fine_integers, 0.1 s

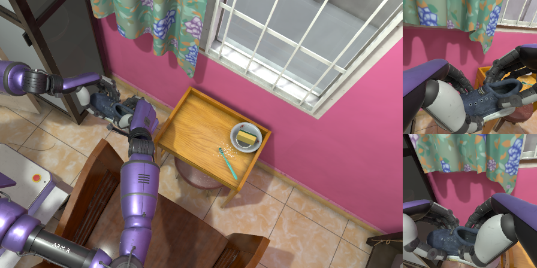R 687 -428 751, 2 67 -74, 100 -3 0, 55, tips 27 44 217, 36 123 219, 6 126 219, -22 129 213, -48 124 191. L 690 -346 712, -3 -66 -75, -100 4 1, 78, tips 27 -30 217, 37 -132 219, 7 -137 219, -22 -143 213, -48 -139 191. Camera 180 -933 2303, 36 9 -93, 50 -86 11
68731,-42820,75085,-18284,-17706,-7015,5480,2700,4352,21662,3627,12275,21917,649,12630,21906,-2231,12891,21310,-4823,12413,19128,69011,-34613,71242,17553,-18305,6584,7839,2671,-2962,21743,3661,-13182,21908,696,-13659,21867,-2189,-14313,21276,-4820,-13934,19104

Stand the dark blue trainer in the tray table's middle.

68707,-42838,75086,-18330,-17666,-6998,4039,2820,6763,21135,3628,11102,21659,676,11769,21697,-2195,12449,21235,-4816,12410,19126,69037,-34598,71336,17589,-18258,6648,6429,2671,-3662,21643,3661,-12883,21808,697,-13459,21767,-2189,-14212,21276,-4820,-13834,19104
